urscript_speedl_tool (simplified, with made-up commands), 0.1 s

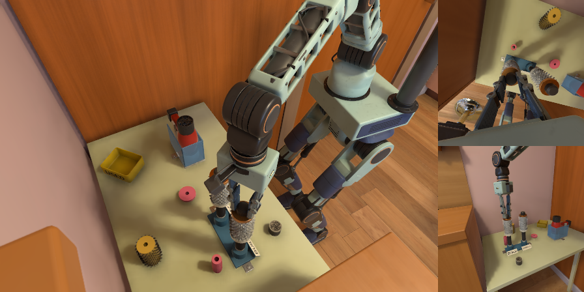R 42 571 319, 0 100 0, -86 0 51, 28. Camera 1606, -2 76 65, 100 2 0

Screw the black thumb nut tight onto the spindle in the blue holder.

speedl(in_tool([0.000, 0.000, 0.000, -0.03, -0.02, 2.09]), a=5)
rq_move(255)
